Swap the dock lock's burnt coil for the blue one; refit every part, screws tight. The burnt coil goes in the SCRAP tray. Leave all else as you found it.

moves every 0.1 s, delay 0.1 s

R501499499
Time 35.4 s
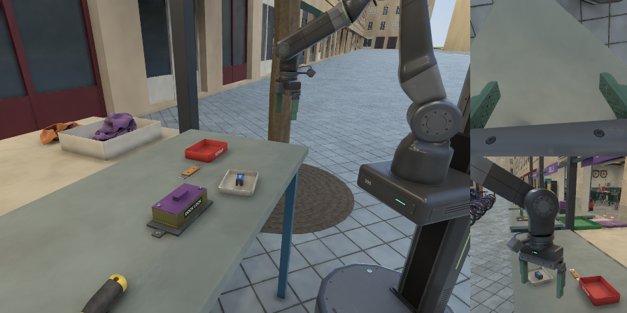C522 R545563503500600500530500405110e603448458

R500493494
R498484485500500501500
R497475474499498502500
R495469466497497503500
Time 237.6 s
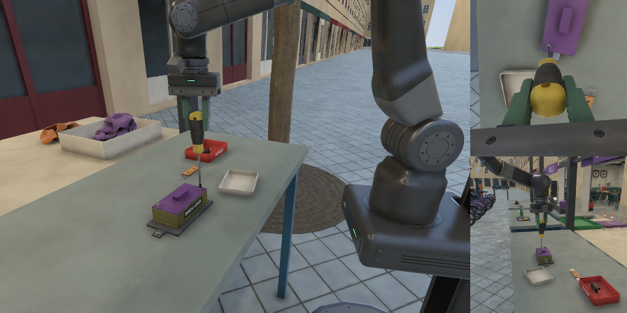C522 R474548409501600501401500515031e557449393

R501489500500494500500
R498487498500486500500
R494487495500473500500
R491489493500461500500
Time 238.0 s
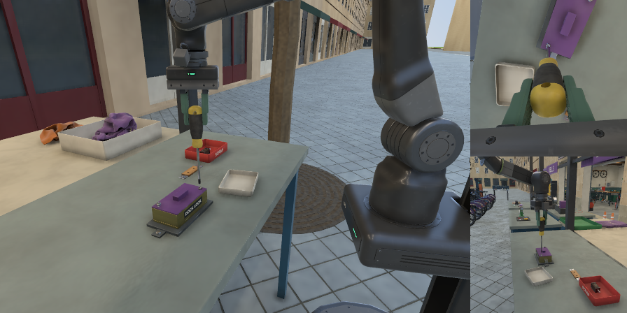C522 R473543408500600501401500489031e557449393

R491492492500454499500
R491493491500451499500
R491493491499450499500
R491494491499450500500
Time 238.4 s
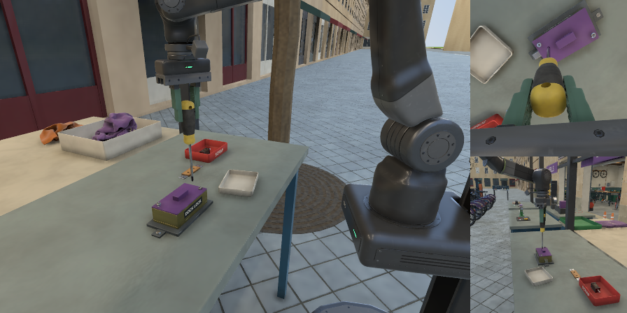C522 R468540404501600501434502425031e555450392

R491495491499450500500
R492495491500450499500
R493495491500451499500
R493495490499451500500
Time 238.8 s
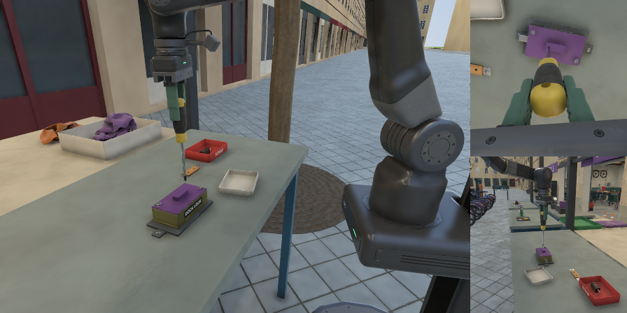C522 R464538400501600501503501400031e552452390

R493496490499450500500
R493496491499450500500
R494497491499450500500
R494496491499450500500
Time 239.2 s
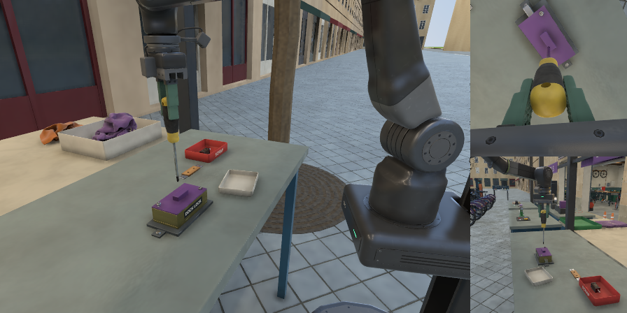C522 R461537396501600500571499429031e549453389

R495496492500451500500
R495497492500451500500
R494497492499450500500
R494498493499450500500
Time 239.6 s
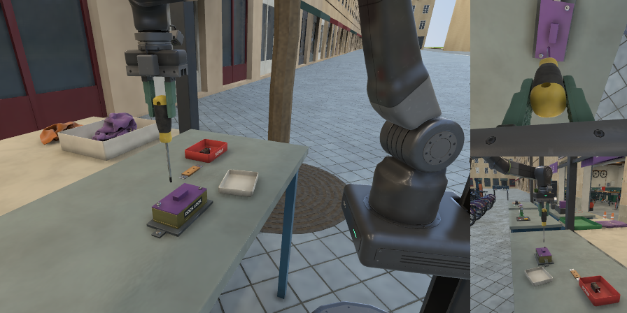C522 R458535392501600500600499497031e547454387

R495498494499450500500
R495498493499450500500
R494499493499451501500
R494504494499456501500
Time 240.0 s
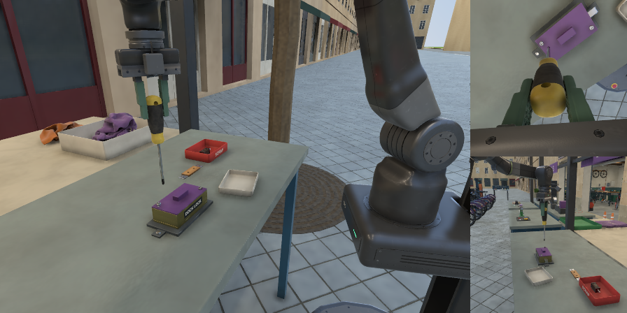C522 R455535389501600500575499567031e545456386

R495506495499463500500
R497504498500478500500
hold
hold
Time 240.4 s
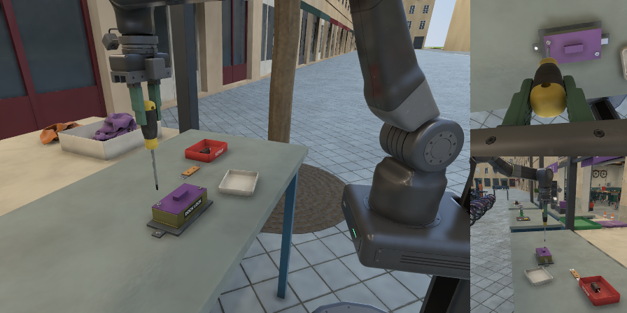C522 R453537387501600500547500588031e542457385

R501499500499500500500
hold
R501499501500500500500
R502500501
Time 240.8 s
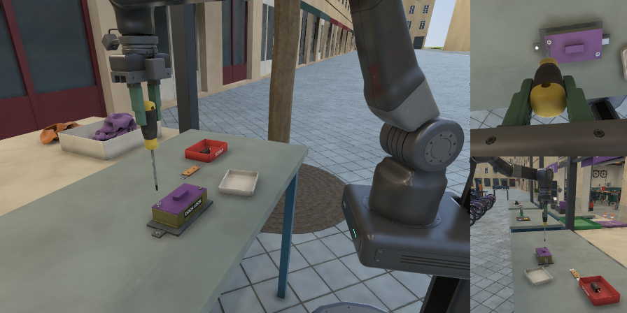C522 R453537387502600499547500588031e542457386

R501508501501501500500
R501516501501503500500
R501517500500503500500
R501513500500503501500
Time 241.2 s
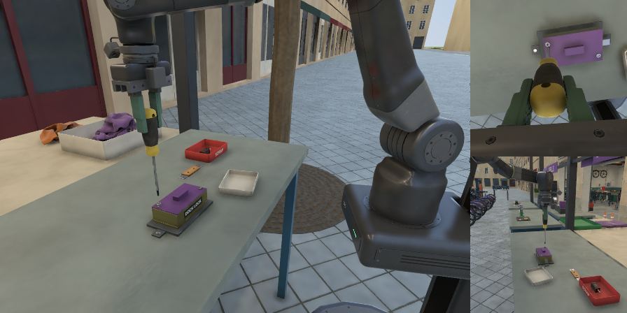C522 R453543388502600500549499587031e541458385

R501509501
R501505500500501500500
R501504500500502500500
R501503500500505500500
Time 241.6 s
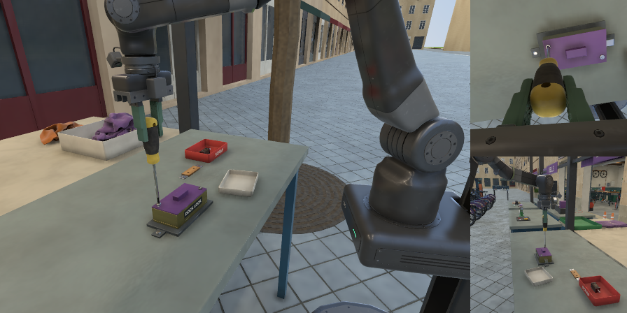C522 R453546387501600500552500585031e540459385

R501502501500514500500
R501502501500521500500
R501501501500515500500
R501501500500506500500
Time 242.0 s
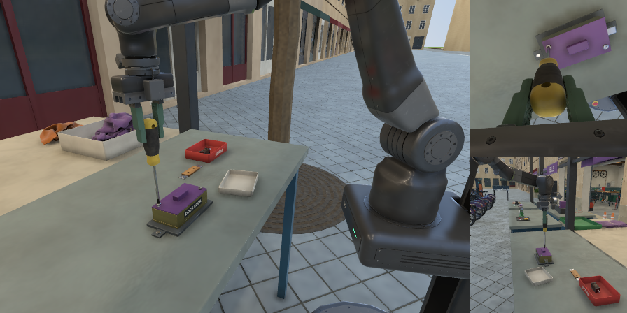C522 R453547387501600499569500572031e540459385

hold
hold
R501501501500524500500
R501501501500548500500
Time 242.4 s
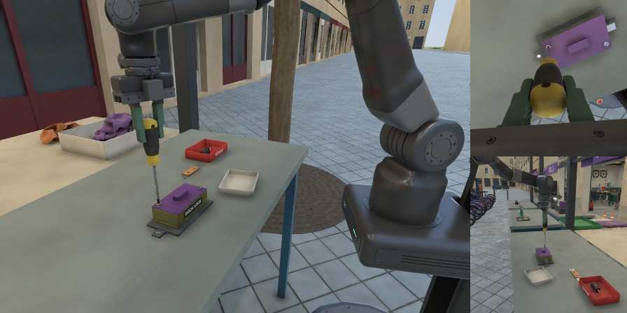C522 R453547387501600499580500560031e540459385

R501501500500556501500
R501501500500557500500
R500501501500557500500
R500501501500557500500
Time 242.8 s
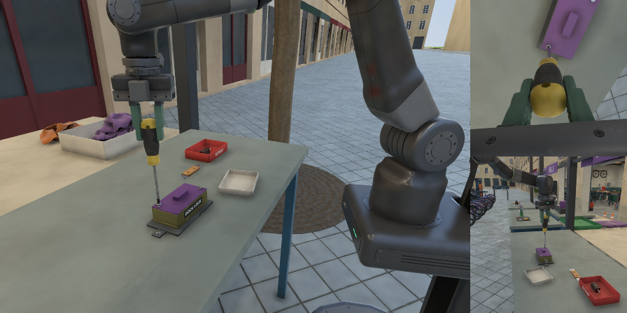C522 R452547387500600499598500480031e540458385

R500501501500557501500
R501501501500557501500
R501501501500557501500
R501501502500557500500
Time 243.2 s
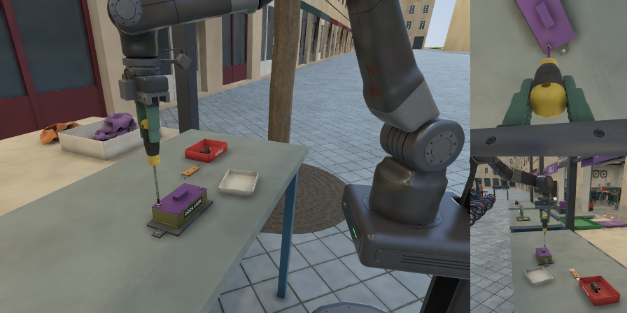C522 R452547388499600500549500413031e541458385

R500501502500558500500
R501501502500558500500
R501501501501557501500
R502501501501557501500
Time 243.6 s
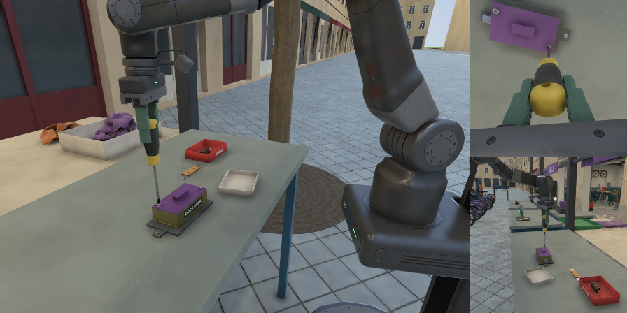C522 R452547388499600501466500406031e541458385

R502501501500557501500
R502501502500557501500
R502501501500557500500
R502501501500558500500
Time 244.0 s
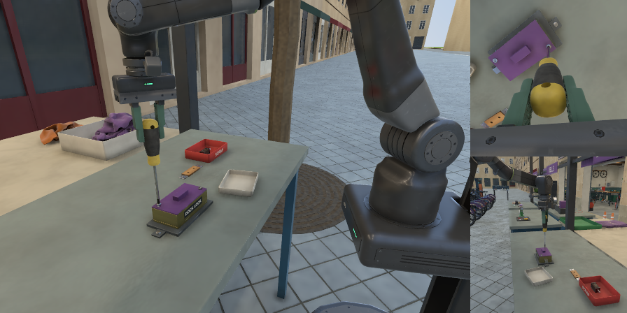C522 R452547388499600501407500464031e541458385

R502501500501558500500
R502501500501557500500
R502501501500557500500
R502501501500557501500
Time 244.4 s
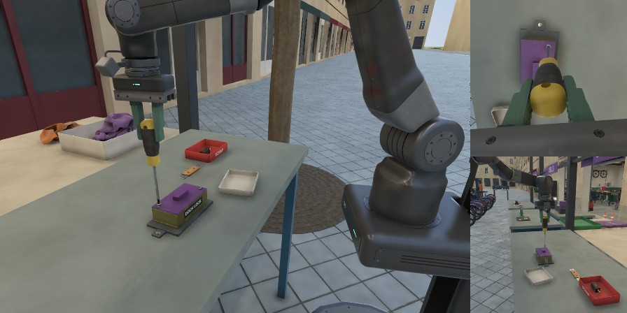C522 R453547388501600501412500547031e540459385

R502501500500557500500
R501501500501553500500
R501501500501534500500
hold
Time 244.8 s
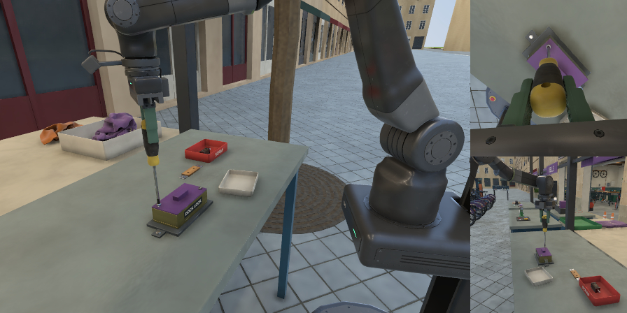C522 R453547388502600501461500592031e540459385

hold
hold
R502497501500494500500
R502494501500484500500
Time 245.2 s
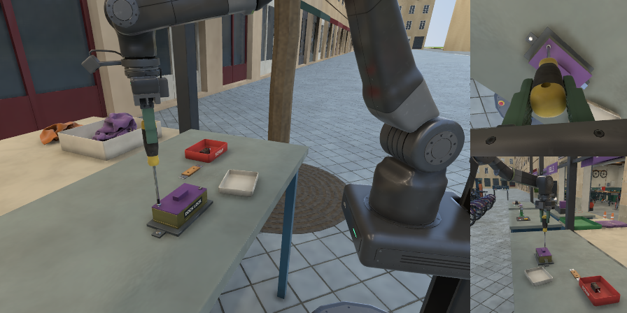C522 R453547388502600501462500593031e540459385

R501494501500467500500
R501497501500452500500
R501499501500445500500
R501499501500444500500
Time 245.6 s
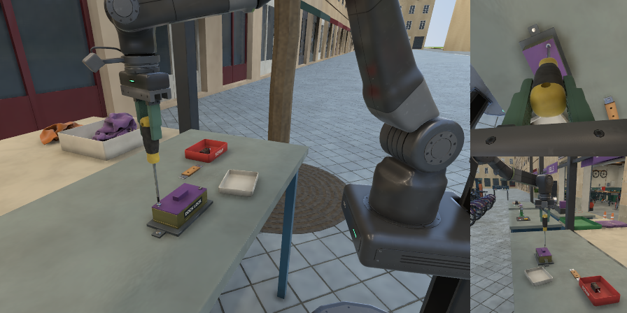C522 R453546388501600502420500560031e540458385

R500499501500444500500
R500499501500443500500
R500499500500443500500
R500499500500444500500
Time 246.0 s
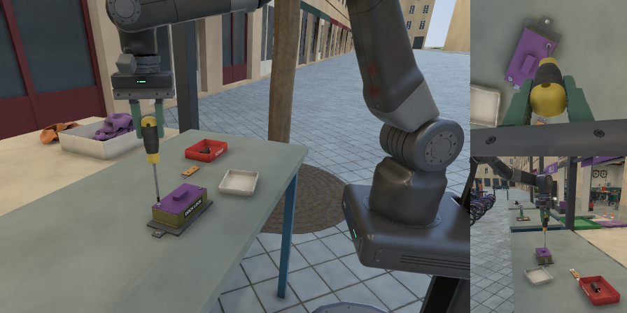C522 R452546388499600502405500468031e541458385

R501499500500444500500
R501499500500443500500
R501498500500443500500
R500499500500444500500
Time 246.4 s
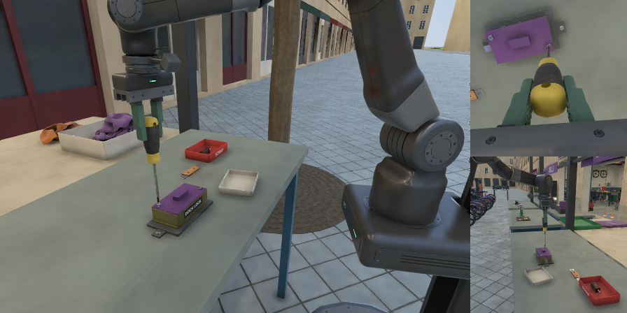C522 R452546388498600501463500407031e541458385

R501499500500444500500
R501499500500443500500
R501499500500443500500
R501499499501444500500
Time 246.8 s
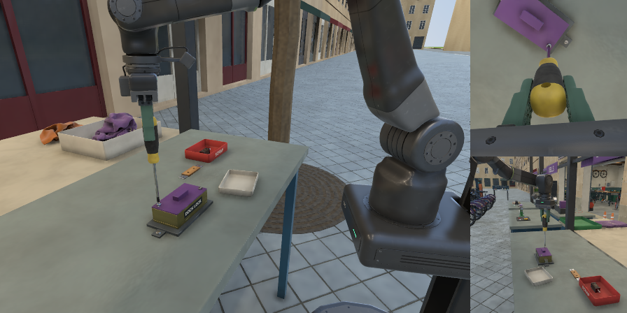C522 R452546388498600499546500411031e541458385

R502499499501444500500
R502499500500443500500
R502499500500443500500
R502499500500443500500
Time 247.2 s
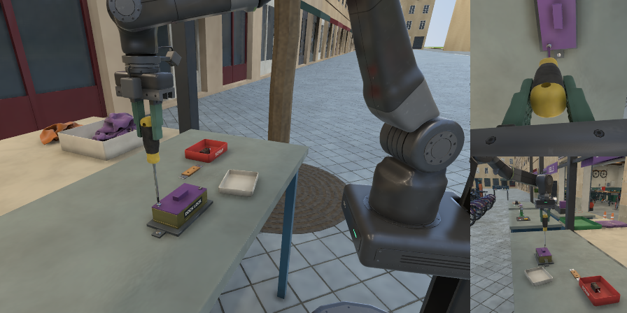C522 R452546387499600499597500476031e541458385

R502499500500443500500
R502501501500448500500
R501503501500470500500
R501504501500494500500
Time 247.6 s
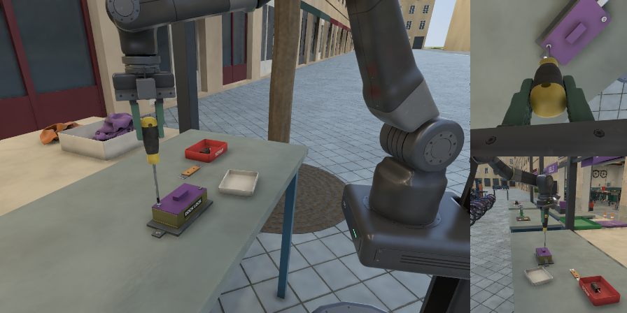C522 R453546387501600499590500544031e540458385

R501503500500512500500
R501501500500525500500
R501501500500539500500
R500501501500550500500
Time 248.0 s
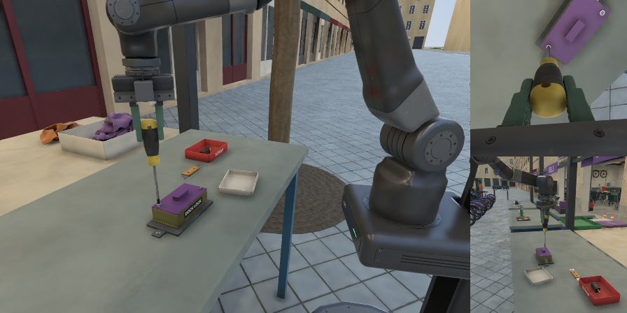C522 R452547387500600499599500510031e540458385

R500501501500555500500
R500501501500556500500
R501501501500556501500
R501501501500556501500
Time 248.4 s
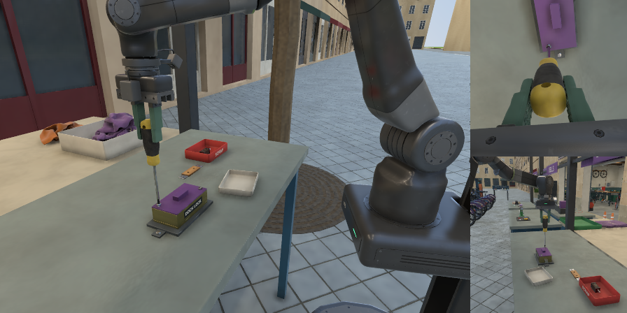C522 R452547388499600499575500434031e541458385

R501501501500556500500
R501501501500556500500
R501501501501556500500
R501501501501557501500
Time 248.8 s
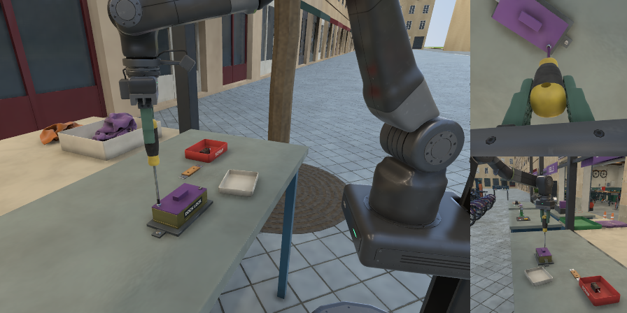C522 R452547388499600500512500401031e541458385

R502501502500557501500
R502501502500556501500
R502501501500556500500
R502501501500556500500
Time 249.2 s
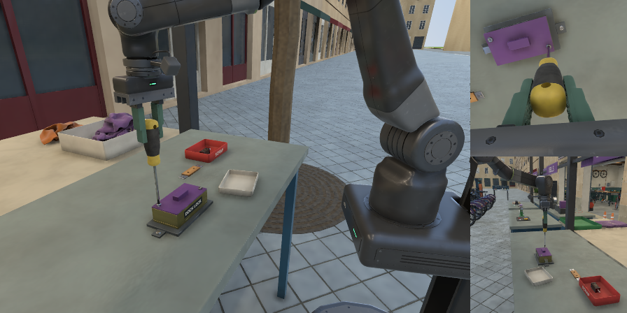C522 R452547388499600501427500432031e541458385

R502501501500556500500
R502501500501556500500
R502501500501556500500
R502501500500556501500
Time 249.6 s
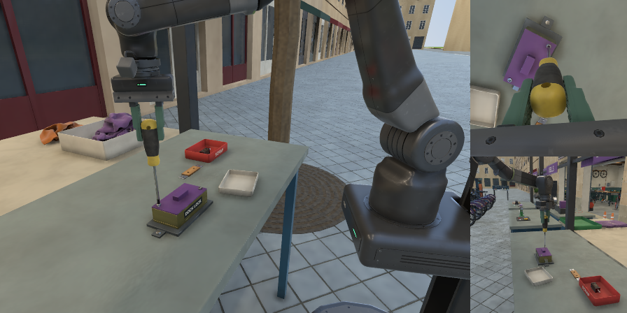C522 R452547388500600502400500498031e540459385

R502501500500557501500
R502501500500557501500
R501501500500556500500
R501501500500552500500
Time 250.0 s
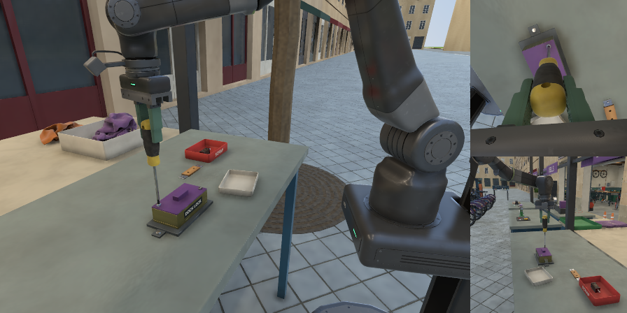C522 R453547388501600501440500580031e540459385

R501501500501533501500
R502501500501513501500
hold
hold
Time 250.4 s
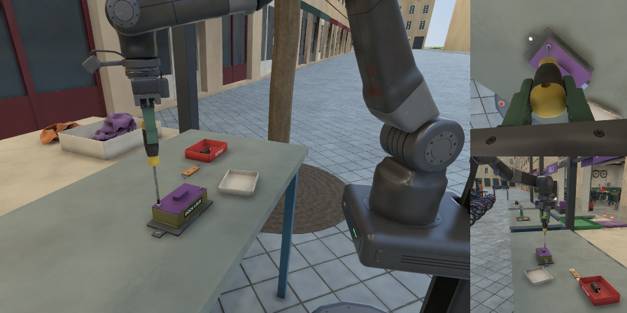C522 R453547388501600501466500594031e540459385

R501497501500493500500
R501494501500484500500
R501494501501468500500
R501497501501452500500
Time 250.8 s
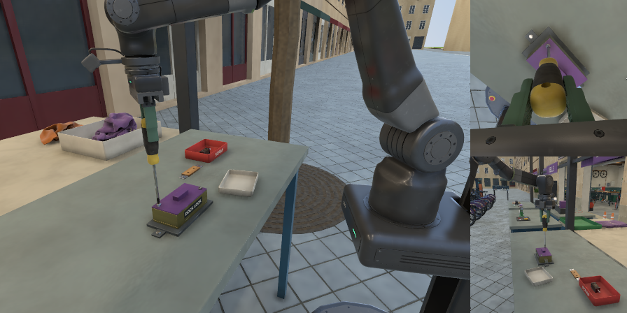C522 R453546388501600502442499582031e540458385

R501499501500445500500
R501499501499443500500
R501499501500443500500
R500499500500444500500
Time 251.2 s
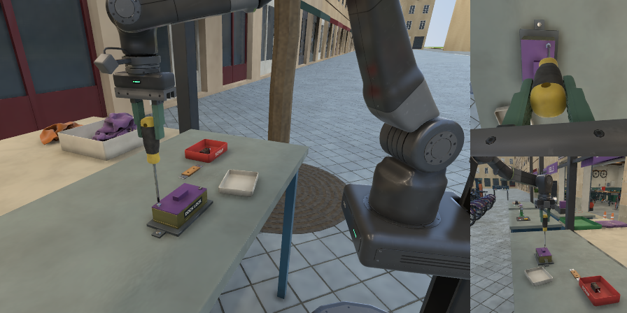C522 R453546388500600502401500510031e541458385

R500499500500444499500
R500499500500443499500
R500499500500443500500
R501499500500444500500
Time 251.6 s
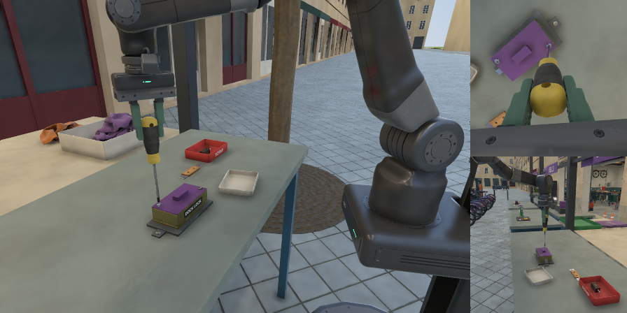C522 R452546388499600501427500431031e541458385

R501499500500444500500
R501499500500443500500
R501499500500443500500
R501499500500444500500
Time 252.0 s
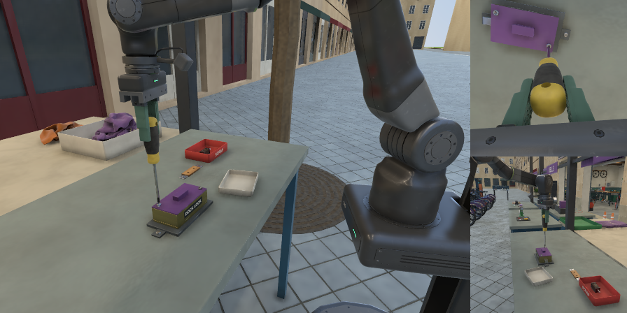C522 R452546388498600500505500400031e541458385

R501499500500444500500
R501499499500443500500
R502499499500443500500
R502499500500443500500
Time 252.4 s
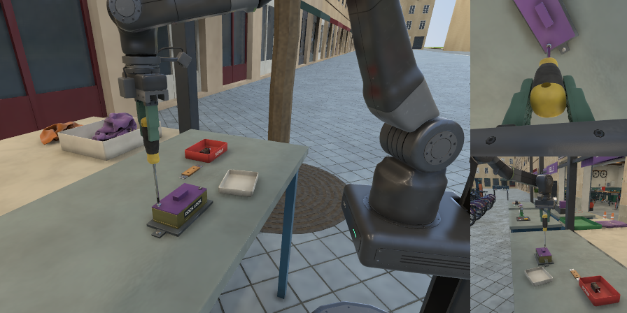C522 R452546388499600499572500430031e541458385

R502498500500444500500
R502499500500444500500
R502500500500443500500
R502501501500447500500
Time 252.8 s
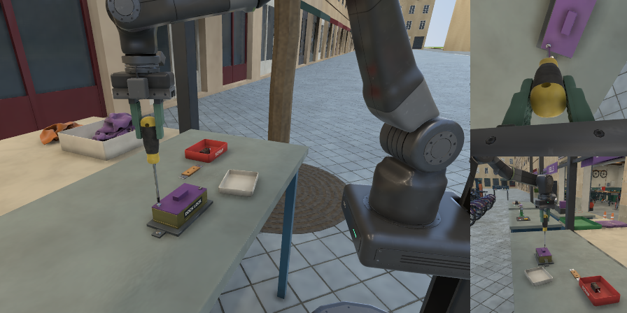C522 R453546387500600499598500519031e541458385

R501503501500469500500
R501504501500494500500
R501503500500513501500
R501501500500525501500
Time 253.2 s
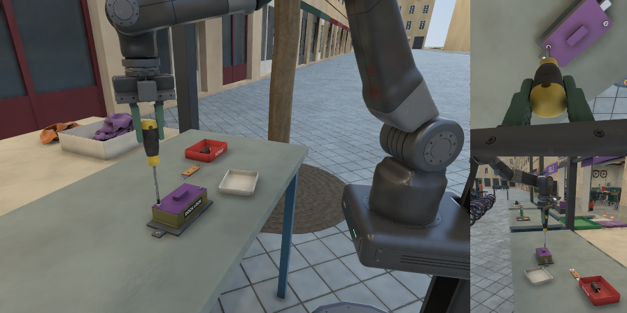C522 R453547387500600499593500537031e540459385

R500501500500539500500
R500501501500550500500
R500501501500555500500
R501501501500556501500
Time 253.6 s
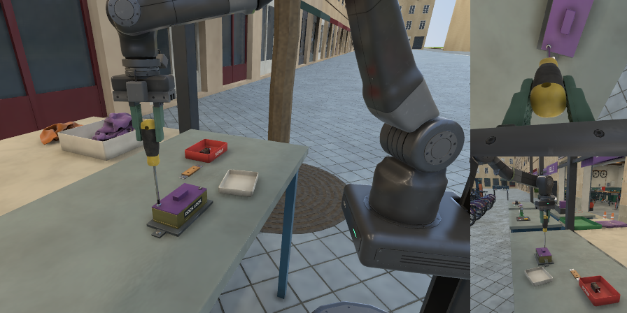C522 R452547387500600499598500481031e540459385

R501501501500556501500
R500501501500556500500
R500501501500557500500
R501501501500557500500
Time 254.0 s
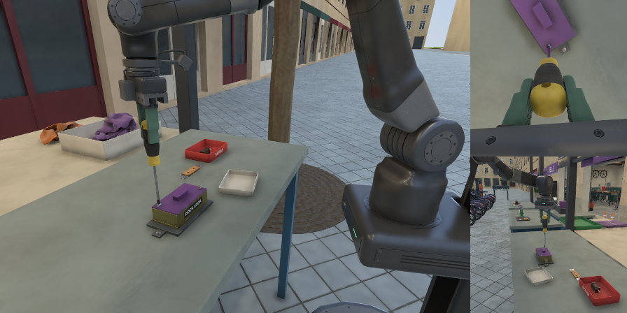C522 R452547388499600499542500409031e540458385

R501501502500556501500
R502501502500556501500
R502501501501556500500
R501501501501556500500
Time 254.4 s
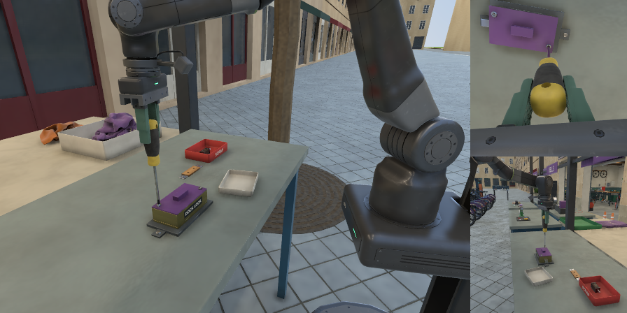C522 R452547388498600501461500408031e541458385

R502501501500557500500
R502501501500557501500
R502501501500556501500
R502501501500556500500
